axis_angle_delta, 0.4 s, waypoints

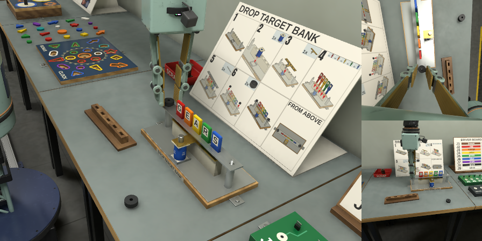R 453 -580 107, 0 0 -100, -98 21 0, 32. Base. Camera 81 -1218 506, 45 71 -54, 86 -51 6

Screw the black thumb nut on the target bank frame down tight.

position: 0.0 0.0 0.0; rotation: -0.01 0.00 1.00 34.9
base: 0.0 0.0 0.0
